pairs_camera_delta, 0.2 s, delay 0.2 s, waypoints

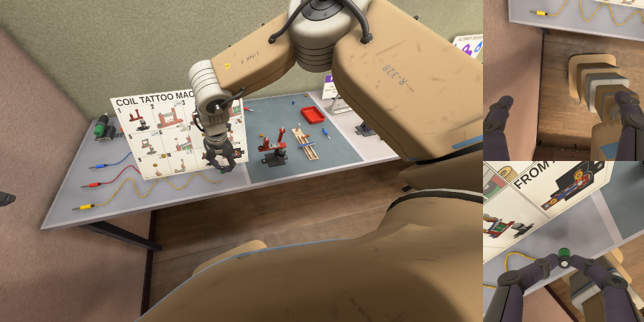R -69 23 564, 0 59 81, 93 30 -21, 11, tips 0 -13 146, 0 15 146. L -377 70 185, 0 59 81, 92 -31 23, 126, tips 0 75 146, 0 -74 147. Base. Camera 1356, 0 -59 -81

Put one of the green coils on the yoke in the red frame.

R: position x=+16 y=-58 z=-70 rotation rx=-0.1 ry=+0.5 rz=+0.6 grip=-11 thumb thumb_x=+0 thumb_y=+10 thumb_z=-4 index index_x=+0 index_y=-15 index_z=-6 | L: position x=+1 y=+0 z=+0 rotation rx=+0.1 ry=-0.1 rz=+0.0 | base forward=+0 left=+1 turn_left=+0.0
